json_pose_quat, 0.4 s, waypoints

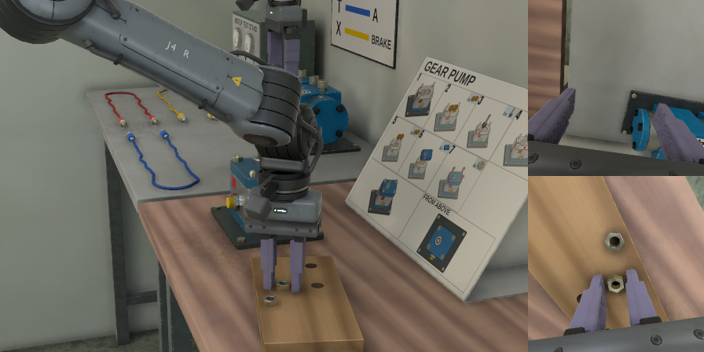R 277 -328 37, 0 0 -100, -88 48 0, 26. L 479 282 215, 0 0 -100, 0 100 0, 94. Base. Camera -37 -1259 500, 28 91 -31, 96 -29 0
{"right": {"position": [0.277, -0.328, 0.037], "rotation": [0.002, 0.509, -0.860, 0.000], "gripper": 0.026}, "left": {"position": [0.479, 0.282, 0.215], "rotation": [0.000, 0.000, 1.000, 0.000], "gripper": 0.094}, "base": [0.000, 0.000, 0.000]}

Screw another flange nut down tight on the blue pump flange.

{"right": {"position": [0.277, -0.328, 0.038], "gripper": 0.000}}
